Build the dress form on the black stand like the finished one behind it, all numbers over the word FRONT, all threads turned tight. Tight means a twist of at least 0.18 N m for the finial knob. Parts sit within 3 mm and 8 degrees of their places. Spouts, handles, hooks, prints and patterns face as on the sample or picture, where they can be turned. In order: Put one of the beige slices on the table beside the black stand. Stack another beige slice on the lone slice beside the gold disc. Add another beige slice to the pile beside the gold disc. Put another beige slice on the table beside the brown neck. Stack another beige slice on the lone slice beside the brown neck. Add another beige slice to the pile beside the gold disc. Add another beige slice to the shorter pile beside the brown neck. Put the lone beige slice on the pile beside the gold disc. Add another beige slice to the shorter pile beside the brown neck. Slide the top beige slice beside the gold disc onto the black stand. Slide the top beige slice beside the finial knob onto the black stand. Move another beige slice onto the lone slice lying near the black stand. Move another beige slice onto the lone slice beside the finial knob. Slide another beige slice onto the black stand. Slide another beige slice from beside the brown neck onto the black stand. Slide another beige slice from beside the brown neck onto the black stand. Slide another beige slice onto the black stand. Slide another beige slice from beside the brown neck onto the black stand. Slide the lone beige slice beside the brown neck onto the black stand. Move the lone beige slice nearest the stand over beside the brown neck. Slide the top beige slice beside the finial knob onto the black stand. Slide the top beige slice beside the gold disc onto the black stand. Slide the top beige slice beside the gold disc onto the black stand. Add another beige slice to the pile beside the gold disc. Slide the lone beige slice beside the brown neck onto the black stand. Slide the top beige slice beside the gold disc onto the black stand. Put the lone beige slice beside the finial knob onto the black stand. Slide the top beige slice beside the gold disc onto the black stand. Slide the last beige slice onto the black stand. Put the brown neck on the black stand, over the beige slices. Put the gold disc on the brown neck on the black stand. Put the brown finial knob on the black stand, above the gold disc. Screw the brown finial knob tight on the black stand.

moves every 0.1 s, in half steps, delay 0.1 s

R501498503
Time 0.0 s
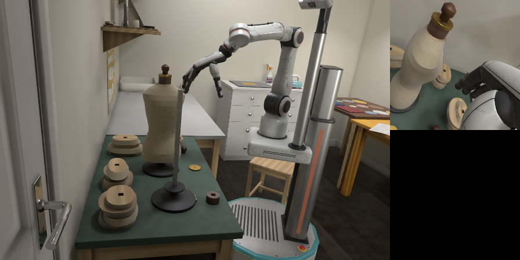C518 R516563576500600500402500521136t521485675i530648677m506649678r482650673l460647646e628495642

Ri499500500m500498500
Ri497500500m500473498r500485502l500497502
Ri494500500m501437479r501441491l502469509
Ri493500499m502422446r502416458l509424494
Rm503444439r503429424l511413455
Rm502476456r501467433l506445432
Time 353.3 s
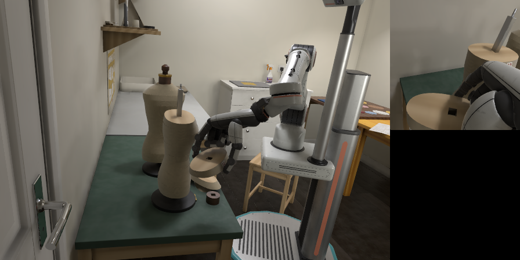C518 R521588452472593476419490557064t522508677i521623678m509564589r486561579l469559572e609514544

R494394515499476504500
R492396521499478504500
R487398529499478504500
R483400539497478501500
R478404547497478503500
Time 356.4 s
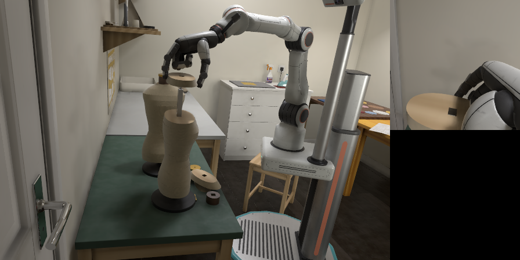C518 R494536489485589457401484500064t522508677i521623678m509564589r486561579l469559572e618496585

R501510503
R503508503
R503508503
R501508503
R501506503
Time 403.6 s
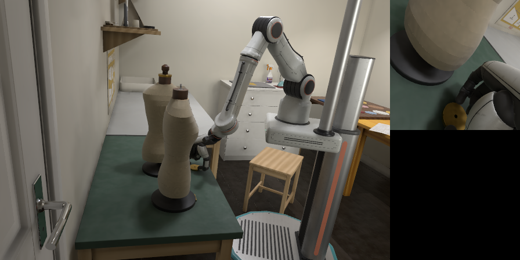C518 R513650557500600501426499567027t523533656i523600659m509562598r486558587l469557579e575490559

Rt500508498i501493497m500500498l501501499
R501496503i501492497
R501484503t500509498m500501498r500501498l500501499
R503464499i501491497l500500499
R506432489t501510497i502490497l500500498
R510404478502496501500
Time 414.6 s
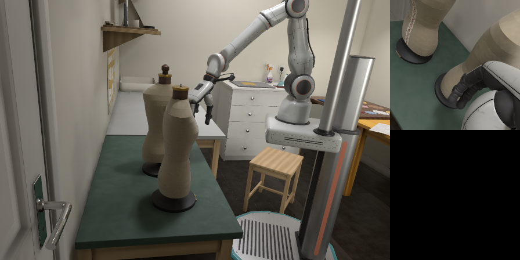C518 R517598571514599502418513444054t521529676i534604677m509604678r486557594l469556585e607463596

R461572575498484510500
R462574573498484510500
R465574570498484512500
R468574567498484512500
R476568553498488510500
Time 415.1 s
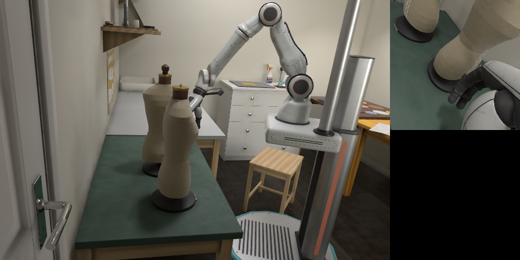C518 R505619591508600501427506432054t521529676i534604678m509604678r486557594l469556585e584474606

R482558536499492508500
R492540516
R498526506
R501512503
hold
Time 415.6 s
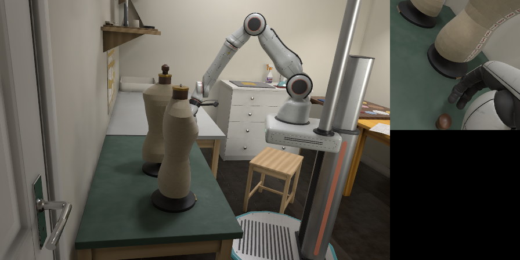C518 R500635601502600500433501426054t521529676i534604678m509604678r486557594l469556585e572485613

R502498501499498502500
R503498499
R502498501500500500500
hold
hold
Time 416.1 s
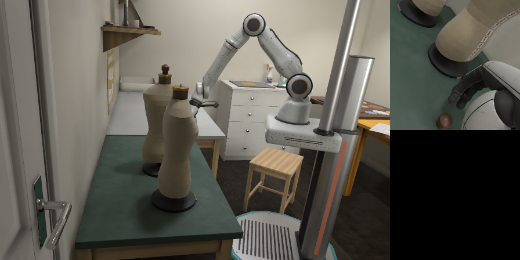C518 R500636601501600500433500426054t521529676i534604678m509604678r486557594l469556585e572485614

hold
hold
R503498499
R501498498
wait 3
R502512501t500504500i500496500m500494499
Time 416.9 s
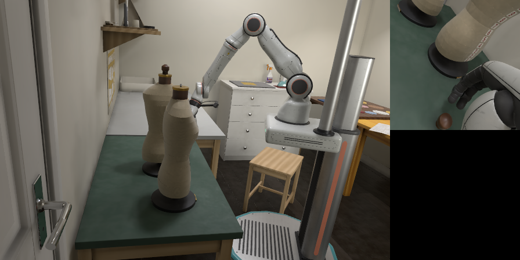C518 R500635601501600500433501426054t521529676i534604678m509604678r486557594l469556585e572485613

R500526500t500510500i500491500m500489499
R500532500t500511501i500490501m500488500
R502524501t500510500i500489500m500489500
R503516499t500510500i500489500m500490500
R502510501t500504500i500494500m500495500
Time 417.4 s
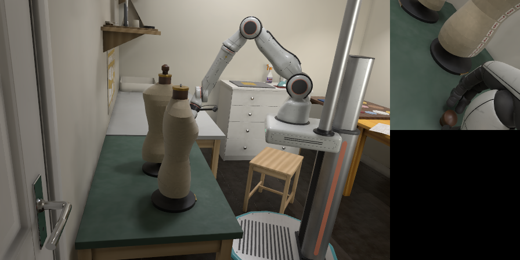C518 R500642601501600500433501426031t522540677i534593678m509591678r486557594l469556585e569489614

Rt500498500i500495500m500501500
Rt500507498i499497499m500496498r500500499l501500499
Rt502524492i498490496m500489495r500500496l501500497
Rt504537487i497485495m499483493l501501496
Rt503529491i498488496m499487495r500500496
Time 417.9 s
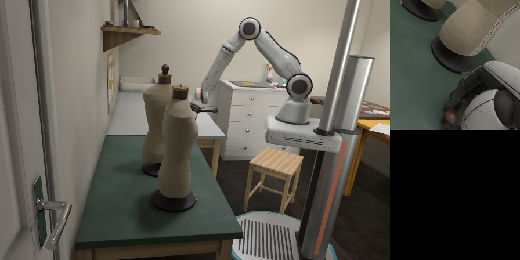C518 R500643601501600500433500426023t521543677i534586678m509587677r486557593l470556584e568490615

Rm499486495r500500496l501501496
Rr500500496
Rm500486494r500500496l500501497
Rr500501496l500501497
hold
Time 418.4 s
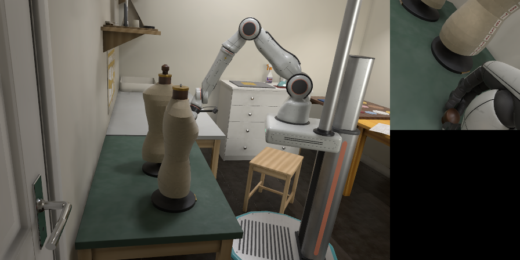C518 R500643601501600500433500426022t522544676i534587678m509587678r486557586l470557578e568490615

Rt503528490i498487495r499501496l500501497
R503496499t503530489i498486495m499485493r499501496l500501497
R503482499l500501497
R504464500t503531489i497486495m499484493r500502498l500501498
R518436492499492502500i497485495
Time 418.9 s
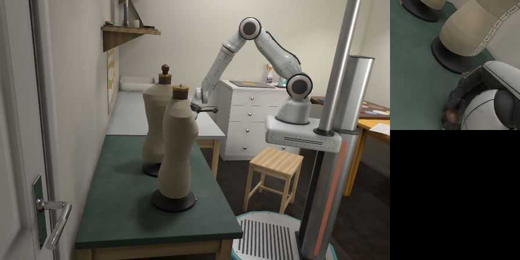C518 R500642601501600500433500426021t522544676i534586678m509587678r486559581l469559573e569489614

R537418482499484502500t503532488m499483493r500502499
R552414475500478500500t503535487i497484494m499482492
R561420469499472497500t504538485i497482493m499480491
R563422468499470497500
R565422469499470497500
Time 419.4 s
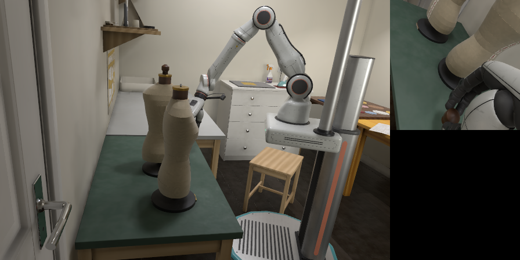C518 R509622596499600500445499416021t522544676i534586678m509587678r486560580l469560572e583475610

R568422468499470497500
R566424465498470495500
R566424465498470495500
R566426467500470496500
R568426468499470497500
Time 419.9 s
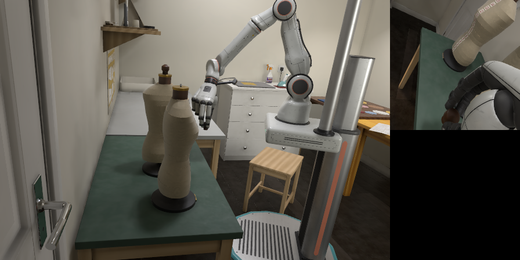C518 R526601587499600499470499405021t522545676i534586677m509587678r486560580l469560572e603465603

R568424468500472496500
R568424468500472496500
R566424467500470496500
R566426467500470496500
R566424467500472496500
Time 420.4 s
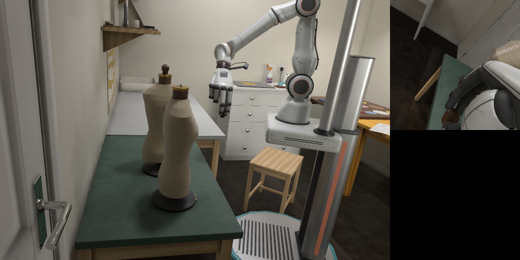C518 R544581578499600500497500400021t522545676i534586677m509587678r486560580l469560572e625460597

R566426467500472496500
R568426468500470496500
R568426468500470496500
R565426469500472496500
R552440475500478496500
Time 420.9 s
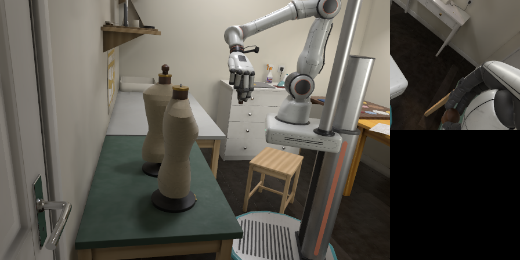C518 R562561569499600500523501403021t522545676i534586677m509587678r486560580l469560572e646461595

R537458482500484496500
R518478492
hold
hold
hold
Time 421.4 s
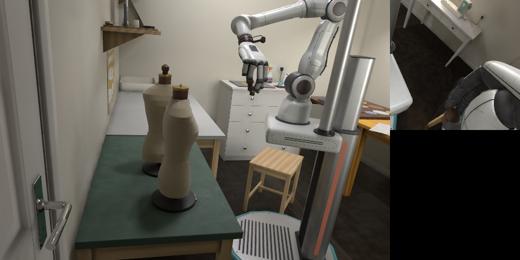C518 R570552565500600501535501406021t522545676i534586677m509587678r486561580l469560572e654463596

hold
hold
hold
R499500502
hold
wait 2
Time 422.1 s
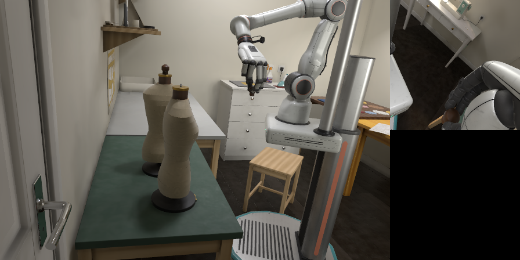C518 R570552565501600500535500406021t522545676i534586677m509587678r486561580l469560572e653462596

B502502500
B506509500
B513518500
B520528499
B526536499
B530542499
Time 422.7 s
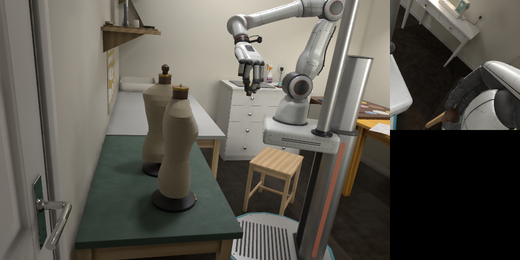C518 R566552561500600500535500406021t522545676i534586677m509587678r486561580l469560572e647462590

B534548500
B537551499
B538554499
B538553499
B537552499
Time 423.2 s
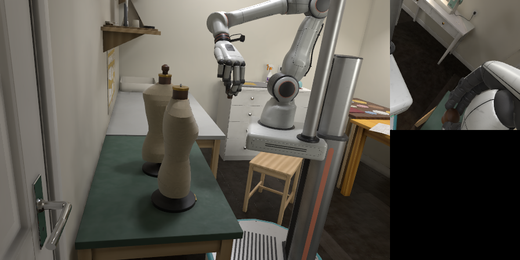C518 R543552541501600500534500406021t522545676i534586677m509587678r486561580l469560572e623462569

B535549499
B531544499
B527538500
B522530500
B515521500
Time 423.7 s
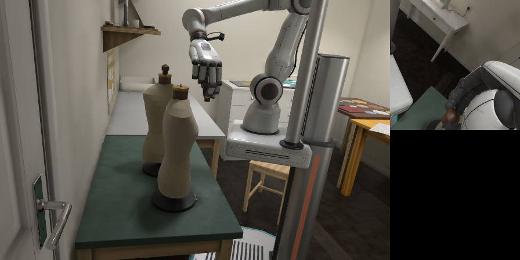C518 R517552517501600500534500406021t522545676i534586677m509587678r486561580l469560572e600462548

B508511499
hold
hold
hold
hold
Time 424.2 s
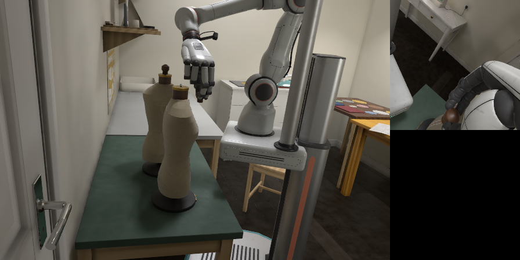C518 R511552513501600500534500406021t522545676i534586677m509587678r486561580l469560572e594462543

hold
hold
hold
R496488494500496500500
R488472485500490500500
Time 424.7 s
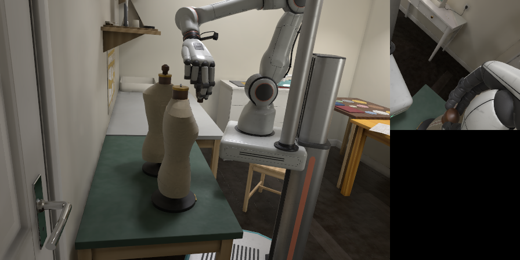C518 R511552513501600500534500406021t522545676i534586677m509587678r486561580l469560572e594462543

R475448470500480500500
R466430458500472500500
R461420450498470499500
R460422447498470499500
R455430441500468500500
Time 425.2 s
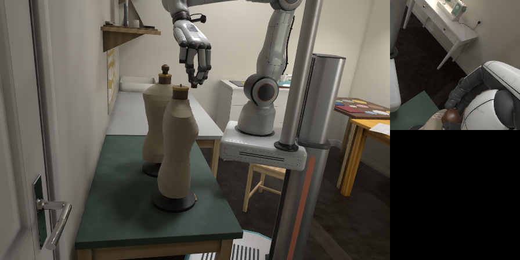C518 R503535503500600500554500416021t522545676i534586677m509587678r486561580l469560572e584460545

R453440436500468500500
R459460444499474497500
R467478456498480499500t505537486m498479490
R481500476498488499500
R493512491
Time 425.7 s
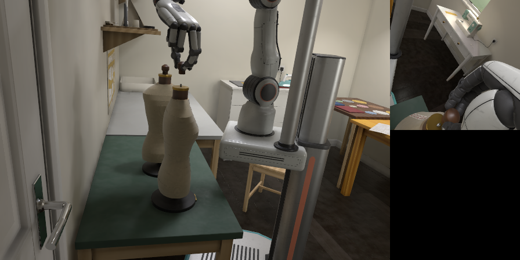C518 R493524488501600501573500431020t522545676i534586677m508587678r486561580l469560572e563460540

R499512502
R502504505499500502500
R503500503
hold
hold
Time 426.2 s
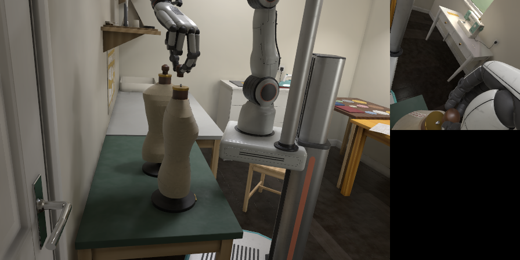C518 R492526488501600501573500432020t523545676i534585677m507586678r486561580l469560572e561461539

Rt503537485
hold
R502498505
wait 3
R504510506498500499500t502537486m501480490
R505522508499500497500
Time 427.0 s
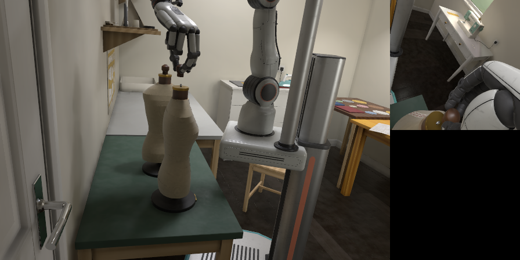C518 R492526488501600501573500432020t523545676i534585677m507586678r486561580l469560572e562461539

R505522508
R502516505t501534487i496485495m500481491r499501499
R503510503t500530489i497486496m500483492
R504506501
Ri497486495
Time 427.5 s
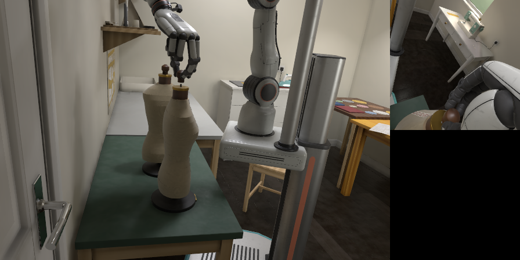C518 R493531489502600500573498432020t523545676i534586677m508587678r486561579l469560572e562461539

Rt500529490i497487495m500483492
R501498503
Rt501528490m500484492
hold
R501500504
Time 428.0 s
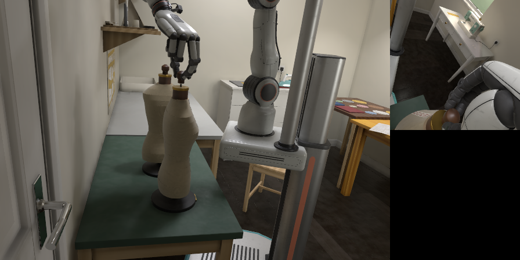C518 R493531489502600500573499432020t522544676i535585677m509587678r485561579l469560572e562461539

R501502504t501531489m499482492
R501506503
R501506503
R501506503
R501506503t502532488i496486495m500482491
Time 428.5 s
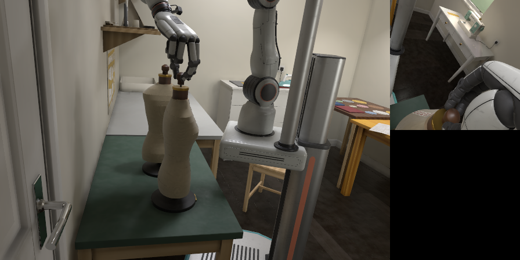C518 R493533489502600500573498432020t522545676i535585677m508587678r485561579l469560572e562461539

R501506503
R501506503
R501498503t502535486i497484494m499480490
Rt502537485i497483494m499479490
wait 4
R502498505499518502500
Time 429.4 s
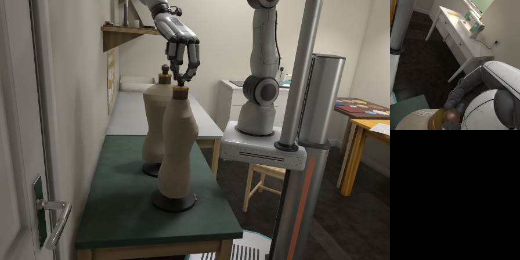C518 R493534489502600500573498432020t522545676i535585677m509587677r485561579l469560572e562461539

R502498505501540504500t501531489i496486495m499482492
R505498504501564504500t501527491i496488496m500484493
R503498503499580502500t501524493i497490497m500485494
R503498503499586502500t501522493i498491497m500486494
R503498503499584504500t501521493i498492497m500487494
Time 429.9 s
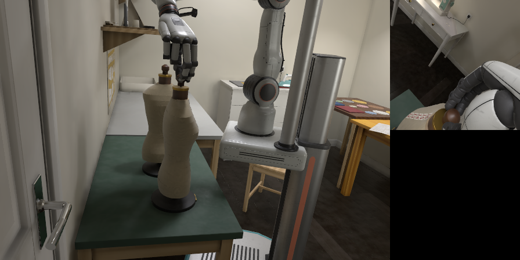C518 R494534489502600500538500407021t521544676i534585677m509587678r485561579l469560572e574460543

R503498503499580504500t501519494
R503498503499576504500i498493498m500488495
R503498503499570502500t502518495
R503498503501564503500t501517495
R503498503501558503500m500488495
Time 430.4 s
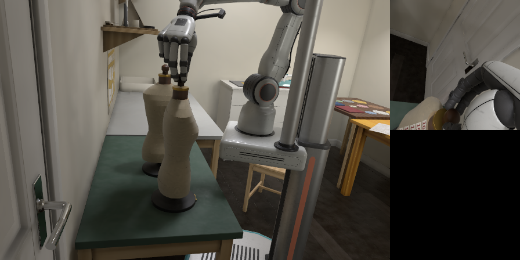C518 R494534488502600500467500406021t521544676i534586677m509588678r485561579l469560572e598464550

R503498503501556503500
R503498503501552503500t502517495
R503498503501548503500t502516495
R503498503499546502500
R503498503500546500500
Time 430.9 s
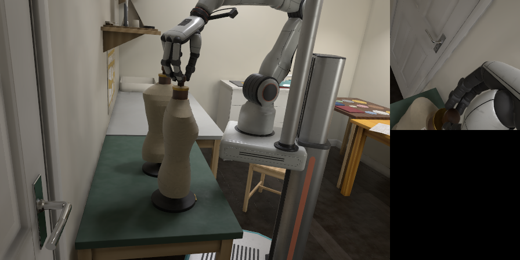C518 R494534488501600500425501433021t521544676i534586677m509588678r485561579l469560572e607468559

R503498503502546501500
R502500501502546501500
R502500501502552501500
R501498503503556499500
R501498503503564499500
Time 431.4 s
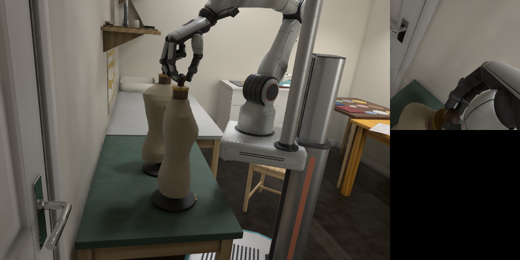C518 R493534488500600499404500472021t522544676i534586678m509588678r485561579l469560572e604469568

R502500501503574499500
R500500500503588499500
R499498502503602499500
R499498502503610499500
R499498502501612496500
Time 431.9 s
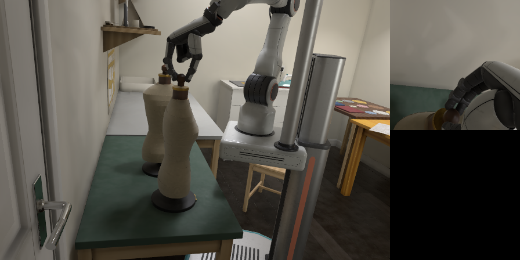C518 R493534488499600499411500545022t522544676i534586678m509588678r485561579l469560572e587463562

R499498502501612496500
R499498502501612496500
R499498502501612496500
R499500504501608496500
R499500502501590496500
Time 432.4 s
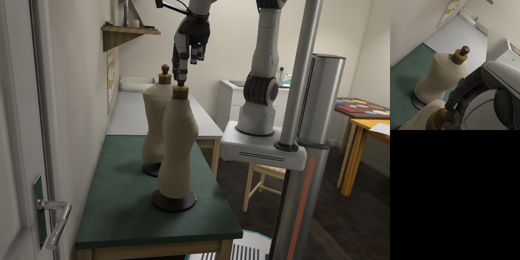C518 R493534488499600499494500600022t522543676i534586678m509587678r485561579l469560572e567460536

R499498502499566497500
R499498502499536497500
hold
R499498502500502500500
hold
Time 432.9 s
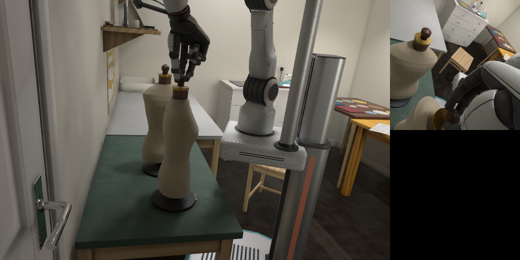C518 R493534489500600500543500590022t521543676i534585677m509587678r485561579l469560572e557463528

hold
R500498500500496500500t501514496i498495498m500491496
R500498500498488499500t501505499i499498500m500496499
R500498500498464499500t500499500i500501500m500501500
R500498500500440500500t500498500m500501500
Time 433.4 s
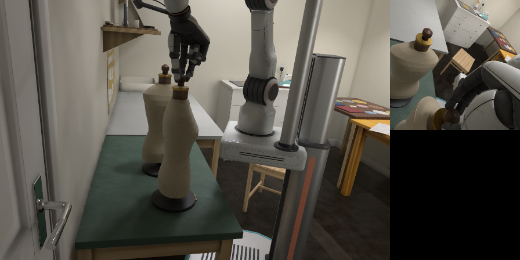C518 R493534488500600500540500592022t522543676i534586678m509588678r485561579l469560572e558462528

R501498498500414500500t500498500i500501500m500501500
R503498499499398502500t500498500i500502500m500502500
R504498501499390502500t500495500i500506500m500505499r500499501l500499501
R504498501499388502500i500508500m500506499r500498506l501497504
R504498501499390502500i500506500r500498505l502496506
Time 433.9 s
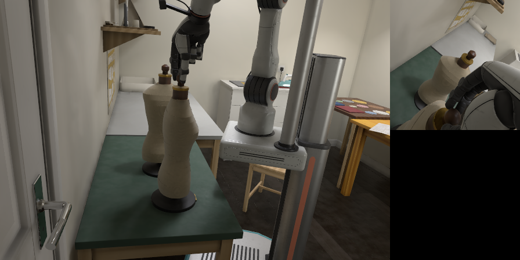C518 R493534488501600500462500593030t522540676i534590678m509592678r485561579l469560572e572460541

R506496502497390501500r500498509l501499506
R505496504497394501500r500500506l500499504
R503496503497400503500m500499500r500500505
R503498503497412503500r500500503l500500502
R502498505497424503500r500500503l501500502
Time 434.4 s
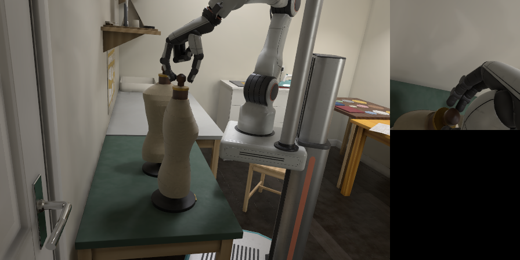C518 R493534488502600501402502518038t522537676i534596678m509597677r486558590l469556580e592465565

R502498505497436503500l501500502
R501496504497444503500r500499502l501500502
R501498504497450501500l501500502
R501498504497452501500r500499501l501500502
R501498504497454501500
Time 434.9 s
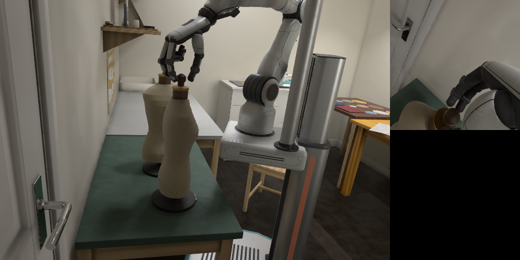C518 R494534488501600501409501459038t522537676i534596678m509596677r486557593l470556583e605469566

R499498504498456499500
R499500504498456499500
R499500502498454499500
R501500503498450499500
R499500504499448497500
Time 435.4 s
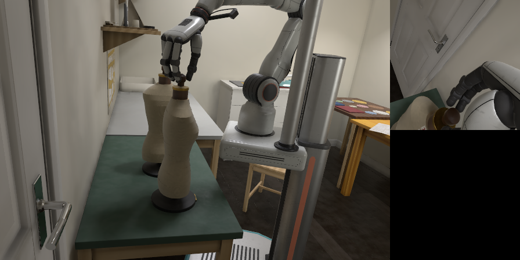C518 R494534489500600501431501428038t522537676i534596678m509596677r486557594l470556584e607468557

R499500504499444497500
R499498502499438497500
R499500504499432497500
R499500504499428497500
R499500504499422497500
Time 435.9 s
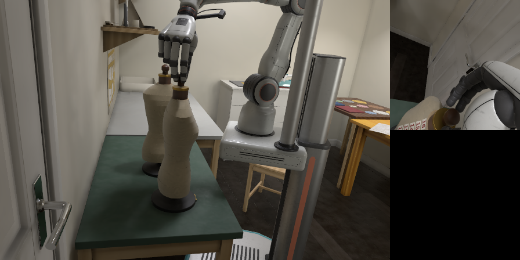C518 R494534489499600500484500401038t522537676i534596678m509596677r486557594l470556584e594462549

R499500502501416496500
R499500502501416496500
R497500501501416496500
R499500502501428496500
R499500502501446496500
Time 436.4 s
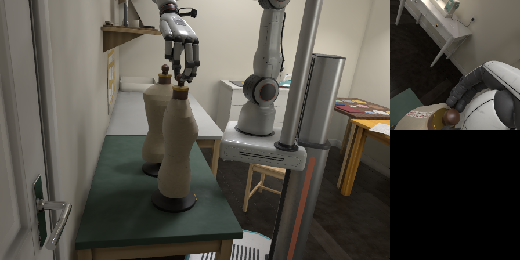C518 R493533489499600499556500417038t522537676i534596678m509596677r486557594l470556584e570460542

R501500503503470497500
R501500503503490497500
hold
hold
Rt500504500i499496500m500497500
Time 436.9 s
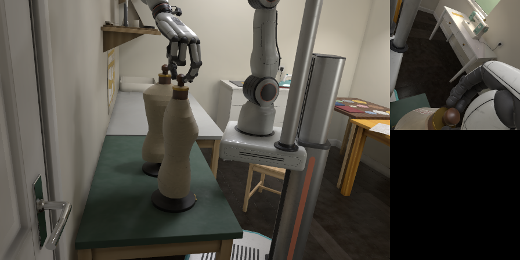C518 R493534489500600500576500435038t522537676i534596678m509596677r486557594l470556584e562461539

R504500501500502500500m500496500
Rt500504500i500495500
R504498501500502500500t500503500i500496500m500496500
R501498503500504500500t500503500i500496500m500496500
R501498503500508500500t499503500i500495500
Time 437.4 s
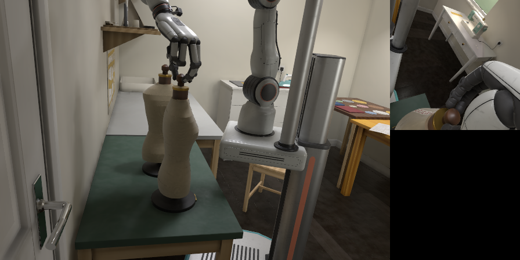C518 R493534489500600500575500434029t522541676i534590678m509592677r486557594l470556584e562461540

R503500503500522500500t499504500i500495500m500501500
R503500503500538500500t500503499i500499499m500499499
R503498503500560500500t502510497i499497498m500495498r500500497l500500497
R503498503497580501500t503516495i498494497m499491497r500500496l501500496
R504496501497586503500t503517495i498492498m499491497r500500496
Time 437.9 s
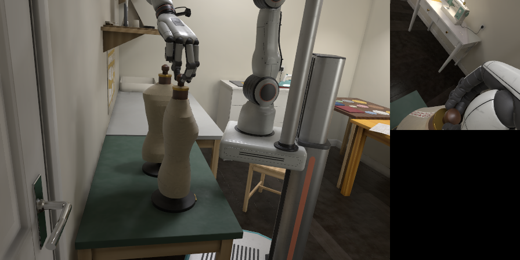C518 R493534489501600501559500419025t521543676i534587678m509591677r486557594l470556584e569460542

R504496501499584504500r500500496l501501496
R504496501499580504500r500500496
R504496501499576504500r500501496l501501497
R504496501499570504500r500501496l500501497
R502496501499566502500
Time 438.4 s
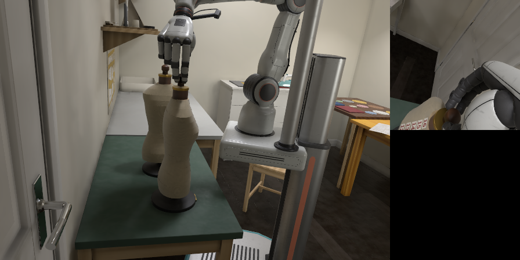C518 R494534489502600500486501401022t522545676i533587678m508589677r486557587l470557578e594462548

R501496503499558502500r500501496l500501497
R503496503501554503500
R503496503501550503500r499501497l500501497
R502498501501548503500
R502498501501546503500t502515496m500491497r499502498
